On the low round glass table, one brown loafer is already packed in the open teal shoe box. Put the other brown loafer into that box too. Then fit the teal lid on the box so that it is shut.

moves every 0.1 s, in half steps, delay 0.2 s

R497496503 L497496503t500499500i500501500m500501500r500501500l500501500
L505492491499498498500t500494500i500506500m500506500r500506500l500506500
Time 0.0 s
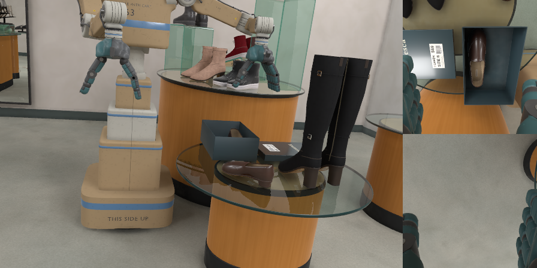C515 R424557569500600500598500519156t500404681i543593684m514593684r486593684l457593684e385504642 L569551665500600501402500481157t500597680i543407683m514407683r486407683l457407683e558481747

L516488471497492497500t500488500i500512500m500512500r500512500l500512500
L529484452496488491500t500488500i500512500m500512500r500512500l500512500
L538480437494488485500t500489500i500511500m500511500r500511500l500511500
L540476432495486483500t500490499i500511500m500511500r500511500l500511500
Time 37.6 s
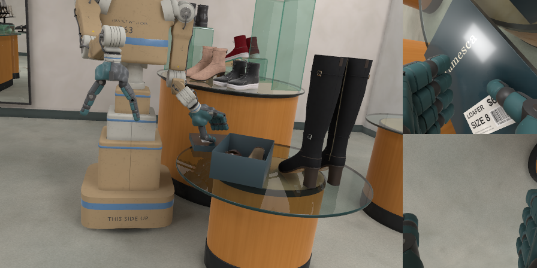C515 R424577570500600500598500519156t500404681i543593684m514593684r486593684l457593684e386526641 L529619684562570536462567436053t500540680i543462683m514462683r486462683l457462683e470563740

L495506504
L495502504t500520502
L495498502
L493494503
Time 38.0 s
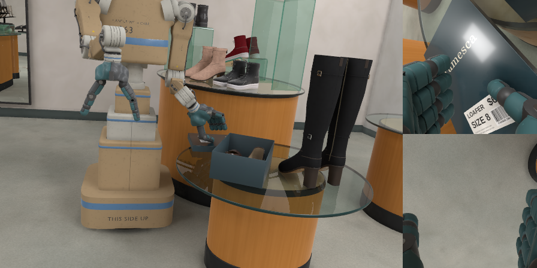C515 R424577570500600500598500519156t500404681i543593684m514593684r486593684l457593684e386526641 L528619684561570536462566436054t500541680i543462683m514462683r486462683l457462683e468563739

L495490502
L497490503t500513500
L497494503t500509500
Lt500505500
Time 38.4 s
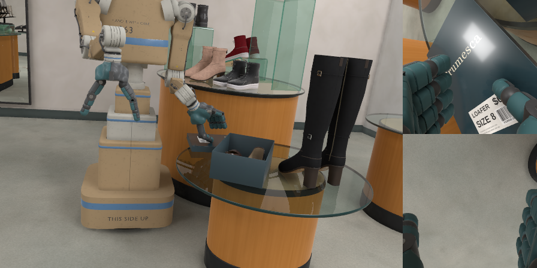C515 R424577570500600500598500519156t500404681i543593684m514593684r486593684l457593684e386526641 L528617684561571536461566436063t500551682i543462683m514462683r486462683l457462683e468563740

Lt500501500
Lt500499499
Lt500497499
Lt500495499
Lt500493499
L498496501t500492499
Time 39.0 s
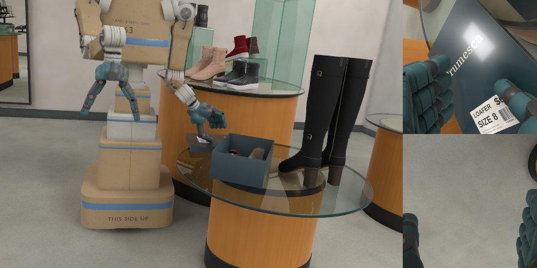C515 R424577570500600500598500519156t500404681i543593684m514593684r486593684l457593684e386526641 L528617684561571536461566436064t500552681i543462683m514462683r486462683l457462683e467563740

Lt500493499
Lt500494500
L500486500t500498500i500498500m500498500r500498500l500498500
L500464500498502501500
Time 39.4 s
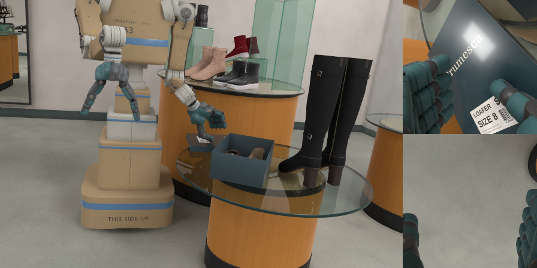C515 R424577570500600500598500519156t500404681i543593684m514593684r486593684l457593684e386526641 L528617684561571537461566436058t500545680i543462683m514462683r486462683l457462683e467563740

L504456494495510502500
L507466486490520507500
L508474479486526508500
L509474476485530506500
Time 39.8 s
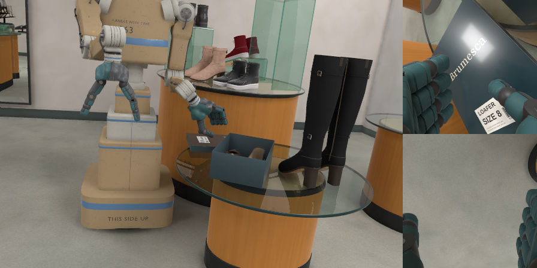C515 R424577570500600500598500519156t500404681i543593684m514593684r486593684l457593684e386526641 L528611683561572533458565436057t500543680i543460683m514460683r486460683l457460683e467563741

L508474473485532505500
L505474472485534505500
L503474472486534502500
L502476471487534499500
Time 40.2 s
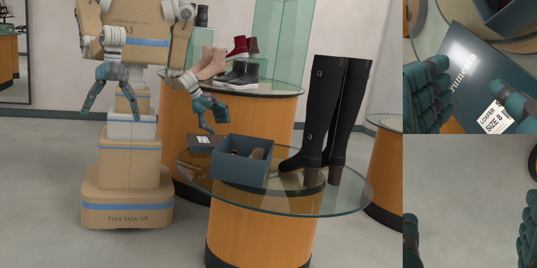C515 R424577570500600500598500519156t500404681i543593684m514593684r486593684l457593684e386526641 L530606677561578511441555441057t500543680i543460683m514460683r486460683l457460683e466562748

L500478470486536498500
L495480469485536496500
L493484470485534496500
L491488469485534496500
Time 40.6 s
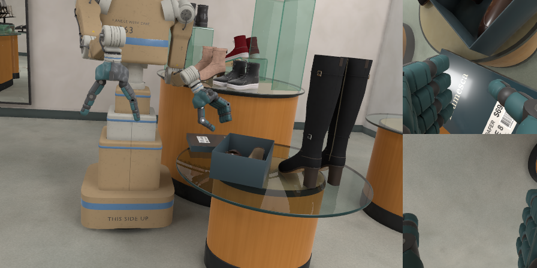C515 R424577570500600500598500519156t500404681i543593684m514593684r486593684l457593684e386526641 L531602670560579487426549455057t500543680i543460683m514460683r486460683l457460683e466560756

L488492468486534493500
L484498470485534491500
L481502471483534492500
L481506476483532492500
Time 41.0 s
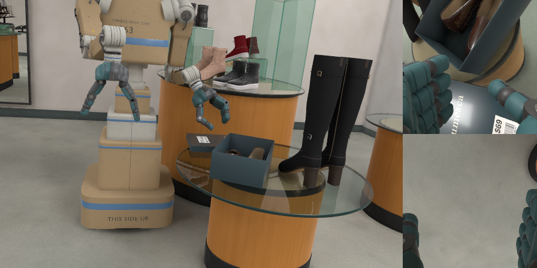C515 R424577570500600500598500519156t500404681i543593684m514593684r486593684l457593684e386526641 L529599663557575466418548468057t500543680i543460683m514460683r486460683l457460683e465558764

L478506479481530491500
L476506480478530490500
L475506487477530488500
L475502493477528488500
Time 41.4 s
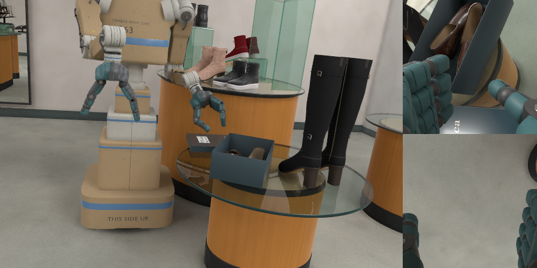C515 R424577570500600500598500519156t500404681i543593684m514593684r486593684l457593684e386526641 L525600656551566444415551484057t500543680i543460683m514460683r486460683l457460683e463555772

L476494500475524487500
L476486506473522484500
L479478516472518482500
L482472523470516483500
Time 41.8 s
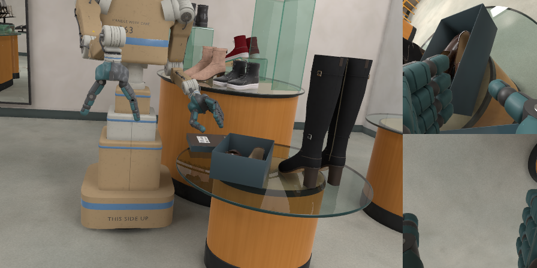C515 R424577570500600500598500519156t500404681i543593684m514593684r486593684l457593684e386526641 L519600653541548422418557492057t500543680i543460683m514460683r486460683l457460683e462551779

L484470529472512482500
L491468539471508478500
L495466548472502475500
L497468558473498475500
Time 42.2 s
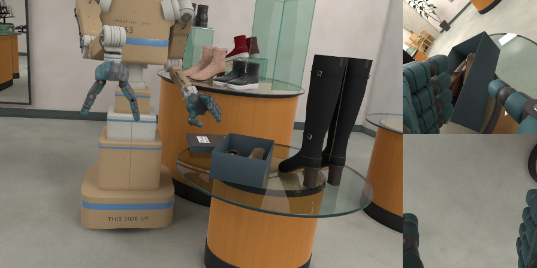C515 R424577570500600500598500519156t500404681i543593684m514593684r486593684l457593684e386526641 L515594657536524410426567488057t500543680i543460683m514460683r486460683l457460683e460546786

L499472566476496471500
L500480574478494470500
L500490583483488471500
L498498589486484469500
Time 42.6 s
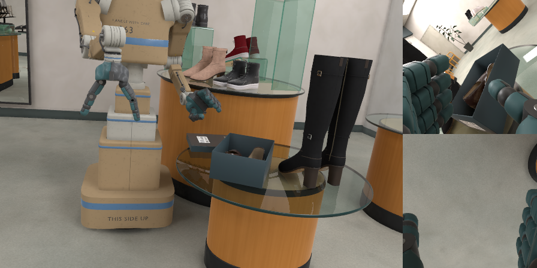C515 R424577570500600500598500519156t500404681i543593684m514593684r486593684l457593684e386526641 L515587669539498408441576474057t500543680i543460683m514460683r486460683l457460683e459542792

L495508592491484469500
L491522594495482469500
L489534594500480470500
L484544592507478471500
